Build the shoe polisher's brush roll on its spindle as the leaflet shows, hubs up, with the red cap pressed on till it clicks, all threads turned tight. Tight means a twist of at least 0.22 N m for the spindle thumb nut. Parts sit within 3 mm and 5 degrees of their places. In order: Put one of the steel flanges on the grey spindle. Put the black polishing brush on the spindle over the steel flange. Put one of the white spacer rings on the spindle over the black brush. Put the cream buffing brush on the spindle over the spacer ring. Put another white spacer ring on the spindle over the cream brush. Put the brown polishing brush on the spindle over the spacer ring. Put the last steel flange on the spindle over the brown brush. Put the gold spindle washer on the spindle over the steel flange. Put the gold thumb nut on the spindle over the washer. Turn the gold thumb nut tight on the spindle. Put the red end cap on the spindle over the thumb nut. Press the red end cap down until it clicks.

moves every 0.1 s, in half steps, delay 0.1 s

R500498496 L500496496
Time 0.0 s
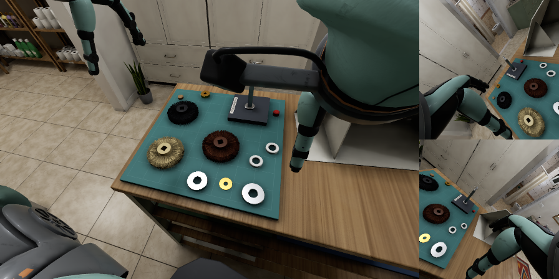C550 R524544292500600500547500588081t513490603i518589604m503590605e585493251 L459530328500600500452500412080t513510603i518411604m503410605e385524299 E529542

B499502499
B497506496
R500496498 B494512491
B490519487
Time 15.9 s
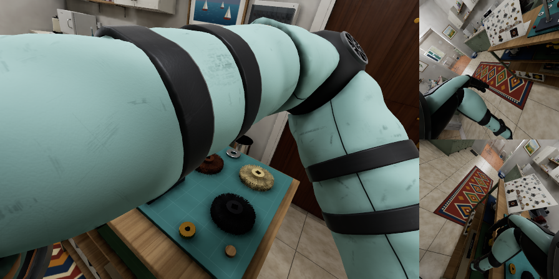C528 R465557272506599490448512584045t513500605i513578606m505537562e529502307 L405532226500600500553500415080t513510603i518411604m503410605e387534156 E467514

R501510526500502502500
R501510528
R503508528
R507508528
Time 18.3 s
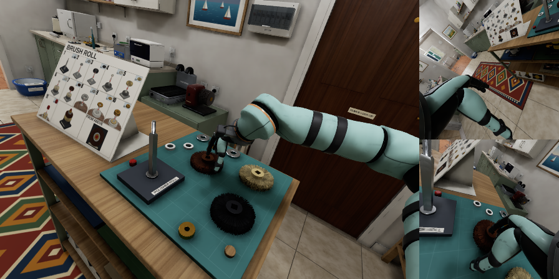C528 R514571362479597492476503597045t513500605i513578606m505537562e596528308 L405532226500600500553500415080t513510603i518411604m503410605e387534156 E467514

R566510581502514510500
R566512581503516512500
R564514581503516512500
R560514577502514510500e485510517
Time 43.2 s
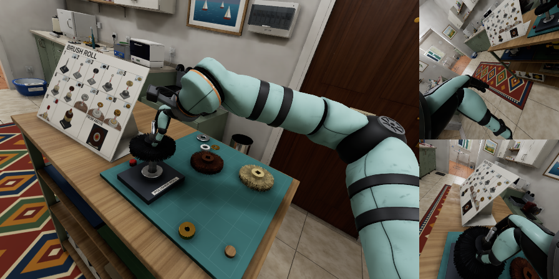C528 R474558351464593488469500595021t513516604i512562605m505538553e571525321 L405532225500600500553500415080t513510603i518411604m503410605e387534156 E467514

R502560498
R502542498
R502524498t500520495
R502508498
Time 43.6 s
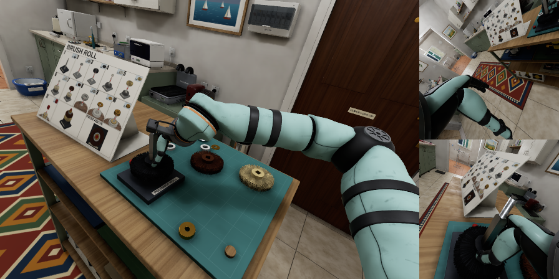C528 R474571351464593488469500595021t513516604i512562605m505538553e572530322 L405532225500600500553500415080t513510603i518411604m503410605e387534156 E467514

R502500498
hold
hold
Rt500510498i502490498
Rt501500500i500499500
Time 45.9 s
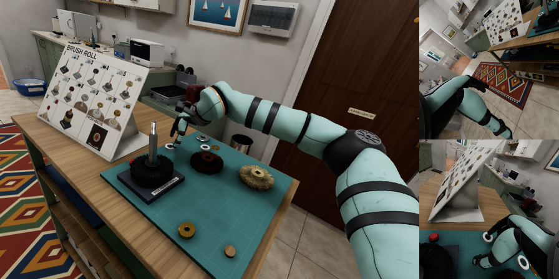C528 R482570380464593487470501595034t512507604i512571605m505536562e570532323 L405532226500600500553500415080t513510603i518411604m503410605e387534156 E467514

R499534570
R500526548
R501514526504502500500
R502504508
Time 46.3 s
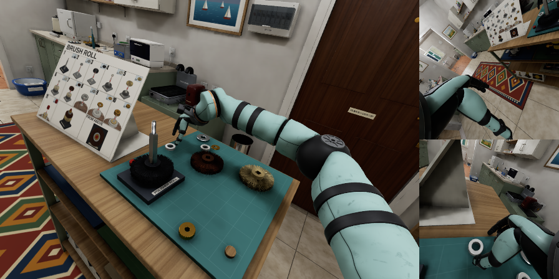C528 R482577394464593488471501596034t512507604i512571605m505536562e560538326 L405532225500600500553500415080t513510603i518411604m503410605e387534155 E467514

hold
hold
hold
R500498498
hold
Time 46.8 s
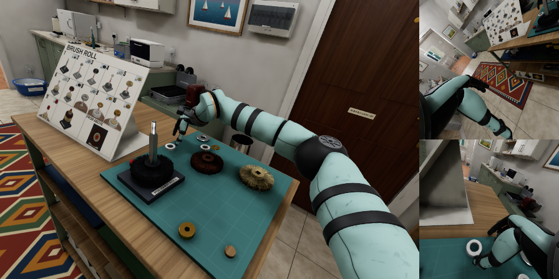C528 R482578395464593489471500596034t512507604i512571605m505536562e560539326 L405532225500600500553500415080t513510603i518411604m503410605e387534156 E467514

R500498496
hold
R500496498
hold
hold
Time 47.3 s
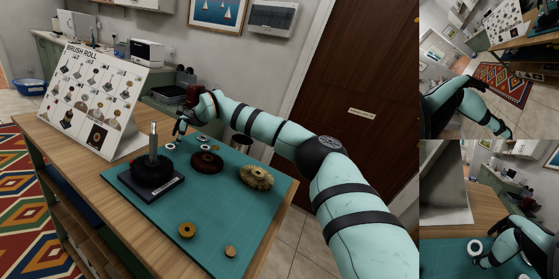C528 R482578395464593490471500596034t512507604i512571605m505536562e559539326 L405532225500600500553500415080t513510603i518411604m503410605e387534156 E467514

R496510496t500502500i500498500
R492522494t501505500i501495500
R490528494t500502500i500499500
R492528494
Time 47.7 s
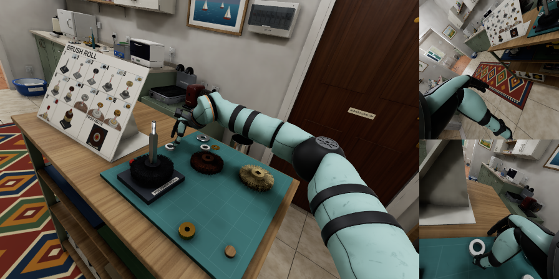C528 R480580394464593490471500596031t513509605i513569605m505536562e559540326 L405532225500600500553500415080t513510603i518411604m503410605e387534156 E467514

R494520496
R496512496
R498504496
hold
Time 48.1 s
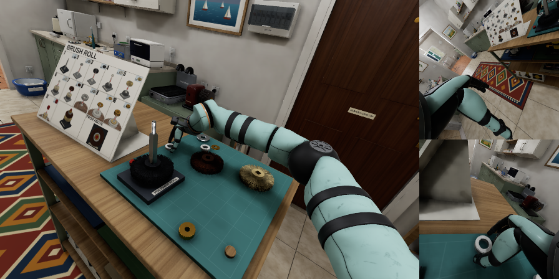C528 R479586394464593489471500596030t513510604i512569605m505536562e558542327 L405532225500600500553500415080t513510603i518411604m503410605e387534156 E467514

hold
Rt500502500i500497500
Rt500504500i500495500
hold
Rt500505500i500495500
Ri500494500
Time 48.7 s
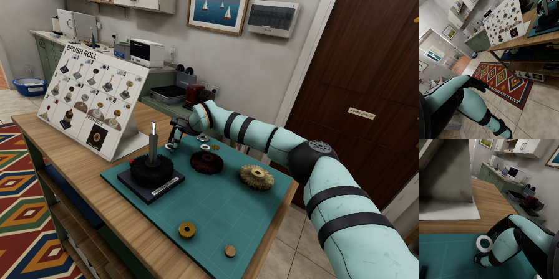C528 R478586394464593489471500596027t512511604i512565606m505536562e557543327 L405532226500600500553500415080t513510603i518411604m503410605e387534156 E467514

Ri500494500
Rt500505500i500494500
Ri500494500
Rt500505500i500494500
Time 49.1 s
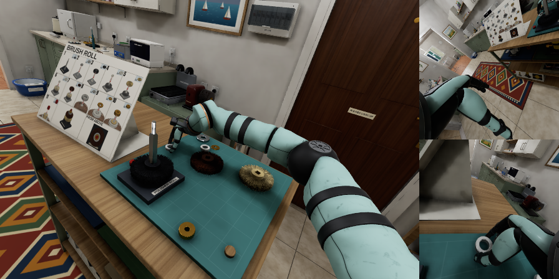C528 R478586394464593489471500596023t512512605i513559606m505536562e557543327 L405532226500600500553500415080t513510603i518411604m503410605e387534156 E467514

Rt500502500i500498500
Rt501507499i501494498
Rt501513498i502489497m500500497
R502498498t501516497i502486496
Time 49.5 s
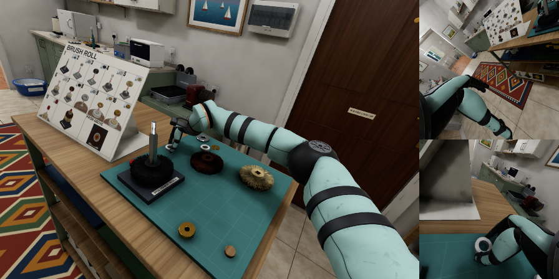C528 R478586394464593489471500596021t512513605i513556606m505536562e557543327 L405532226500600500553500415080t513510603i518411604m503410605e387534156 E467514

R500484496t501516497
R498466490t501517497i502486496m500500497
R497446474t500512498i501490497
R496428462t500508499i501493498m500500497
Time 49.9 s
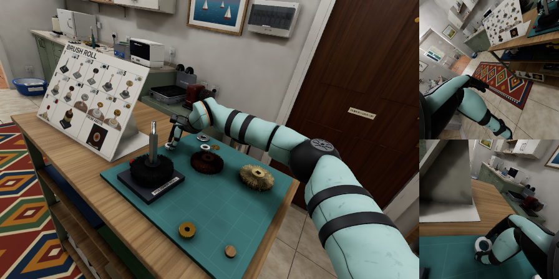C528 R478583393464593489471500596019t513514604i513555606m505537559e558541326 L405532225500600500553500415080t513510603i518411604m503410605e387534155 E467514

R498416454m500500497
R498410452t501510499i502491498
R498408452498500500500t501511498i502489497m500500498
R500408450t501513498i502487497m500501498
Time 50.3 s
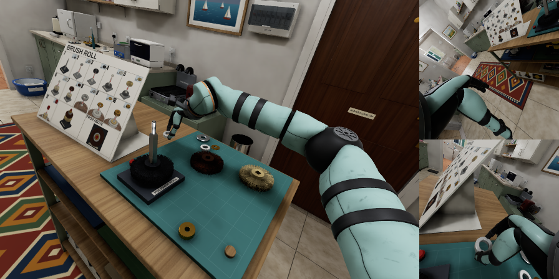C528 R478566384464593490471499596019t513514605i513556606m506537555e563532324 L405532225500600500553500415080t513510603i518411604m503410605e387534156 E467514

R502412446t501514498i502486496
R499416440t501515497i502485495
R495424430
R491438422
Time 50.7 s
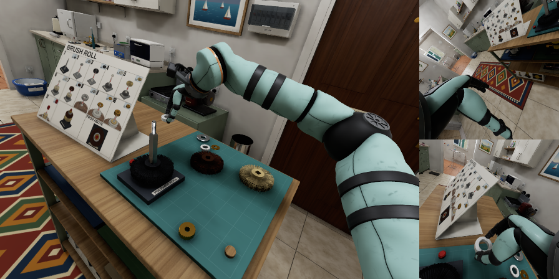C528 R478547372464593490472499596019t513515605i513555606m506538553e566523321 L405532225500600500553500415080t513510603i518411604m503410605e387534156 E467514

R486458421
R483476425
R485490443
R490498464
